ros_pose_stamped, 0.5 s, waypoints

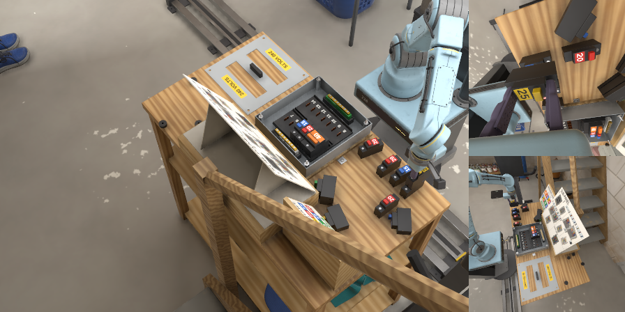R 411 362 141, 0 1 -100, 100 -3 0, 43. Base. Camera 1255 812 1613, -27 -47 -84, -81 59 -6
pose: {position: {x: 0.4114, y: 0.3616, z: 0.1413}, orientation: {x: -0.719, y: -0.695, z: -0.005, w: 0.002}}
gripper: {position: 0.0431}
base: {forward: 0.0000, left: 0.0000, turn_left: 0.000}

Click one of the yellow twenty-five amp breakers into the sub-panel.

pose: {position: {x: 0.4693, y: 0.1866, z: 0.2224}, orientation: {x: -0.712, y: -0.702, z: -0.006, w: -0.002}}
gripper: {position: 0.0333}
base: {forward: 0.0000, left: -0.0002, turn_left: 0.000}
